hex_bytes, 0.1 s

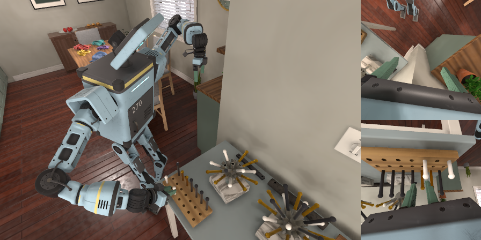R -93 828 469, 59 61 53, -74 14 66, 24. L 87 525 1056, 0 100 0, 39 0 92, 110. Base. Camera 1742, -4 64 77, 100 6 0

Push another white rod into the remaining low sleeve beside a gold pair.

8708278387A57EB84DC8B800800800800800800000800800800
